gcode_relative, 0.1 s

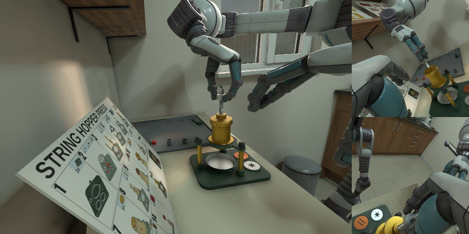R 595 -29 258, 1 0 -100, -65 76 -1, 21, tips 21 35 154, 34 76 155, 9 78 155. L 535 192 235, 26 -36 -90, -51 73 -45, 119, tips 21 14 152, 30 -130 154, 6 -130 154. Base. Camera 742 435 344, -1 -95 -30, -100 4 -7

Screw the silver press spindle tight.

T1 G91 G1 X0.0 Y0.0 Z0.0 A0.0 B0.0 C-3.4 S4.3
T1 M100 (thumb) 0.5 4.7 -1.6
T1 M100 (index) -0.4 -2.2 -1.2
T1 M100 (middle) -0.5 -2.1 -1.2
